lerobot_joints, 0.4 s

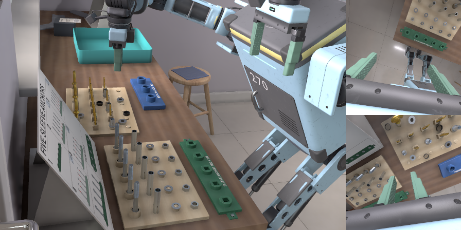R joints 139 33 -94 86 -75 97 -104, 559 -180 243, 0 -1 -100, -38 -92 1, 32. L joints 25 137 40 108 144 -96 41, 368 278 418, 0 0 -100, 0 -100 0, 110. Torso joints 346. Base. Camera 907 907 689, -40 -79 -47, -91 41 9
{"right_j1.pos": 139.5, "right_j2.pos": 32.9, "right_j3.pos": -94.0, "right_j4.pos": 86.3, "right_j5.pos": -75.3, "right_j6.pos": 97.1, "right_j7.pos": -103.7, "right_grip.pos": 29, "left_j1.pos": 24.8, "left_j2.pos": 137.4, "left_j3.pos": 39.6, "left_j4.pos": 107.6, "left_j5.pos": 143.5, "left_j6.pos": -96.0, "left_j7.pos": 41.0, "left_grip.pos": 100, "t1.pos": 345.6, "forward.pos": 0.0, "left.pos": 0.0, "turn_left.pos": 0.0}

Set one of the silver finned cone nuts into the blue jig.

{"right_j1.pos": 131.9, "right_j2.pos": 35.4, "right_j3.pos": -96.7, "right_j4.pos": 89.5, "right_j5.pos": -82.0, "right_j6.pos": 89.9, "right_j7.pos": -101.4, "right_grip.pos": 29, "left_j1.pos": 24.8, "left_j2.pos": 137.4, "left_j3.pos": 39.6, "left_j4.pos": 107.6, "left_j5.pos": 143.5, "left_j6.pos": -96.0, "left_j7.pos": 41.0, "left_grip.pos": 100, "t1.pos": 345.6, "forward.pos": -0.1, "left.pos": 0.0, "turn_left.pos": 0.0}
